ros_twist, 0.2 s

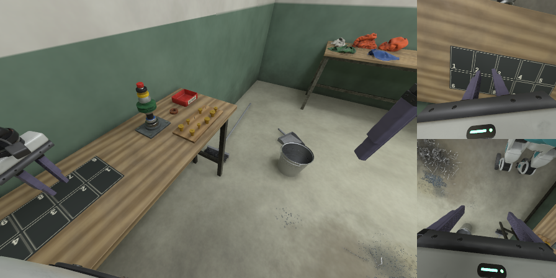R 400 -301 325, 0 0 -100, 0 100 0, 128. L 290 525 113, 0 0 -100, -100 2 0, 32. Base. Camera 150 18 546, 70 15 -70, 21 -98 0

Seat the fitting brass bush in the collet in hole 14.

right_twist: {linear: {x: 0.000, y: 0.000, z: 0.000}, angular: {x: 0.00, y: 0.00, z: 0.00}}
right_gripper: {position: 0.128}
left_twist: {linear: {x: 0.002, y: 0.000, z: -0.001}, angular: {x: 0.00, y: 0.00, z: 0.00}}
left_gripper: {position: 0.032}
cmd_vel: {linear: {x: 0.302, y: -0.019}, angular: {z: -0.59}}
